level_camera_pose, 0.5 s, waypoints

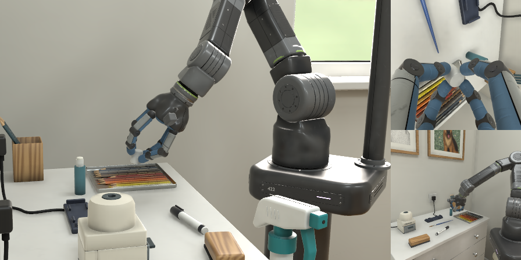R -118 328 1314, -60 80 -3, -59 -42 69, 23, tips 0 -21 145, 19 0 145, 0 18 144, -19 0 145. Camera 438, 1 21 98, 100 -3 0
R470582578440580497441458569023t500500500i500500500m500500500r500500500

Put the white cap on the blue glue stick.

R449577584437576485432455557009t500501499i496500498m500497498r504500498
